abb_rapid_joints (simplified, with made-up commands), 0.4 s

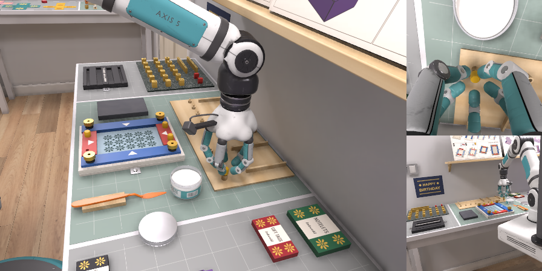R joints 28 33 82 0 64 -56, 598 -284 47, 0 1 -100, 88 47 1, 29, tips 0 -22 147, 21 -7 146, 13 18 146, -13 18 146, -21 -7 146. Torso joints 505. Base. Camera 230 -668 462, 51 66 -55, 81 -58 6
MoveAbsJ [28.1,33.2,82.5,0.5,64.3,-56.3], v10, fine, tool0;
g_MoveTo 28.9;
Set_thumb [0.0,-22.3,146.7];
Set_index [20.6,-6.9,146.2];
Set_middle [13.4,18.5,146.1];
Set_ring [-12.9,18.1,146.5];
Set_little [-20.8,-7.1,146.4];
Set_torso [504.9];
Set_base [0.0,0.0,0.0];

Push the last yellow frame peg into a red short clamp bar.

MoveAbsJ [28.0,33.4,83.1,0.5,63.5,-56.3], v10, fine, tool0;
g_MoveTo 29.0;
Set_index [20.4,-6.9,145.6];
Set_middle [13.0,18.7,146.4];
Set_ring [-12.5,17.9,145.8];
Set_little [-20.5,-7.1,145.8];
Set_base [0.1,-0.1,0.0];
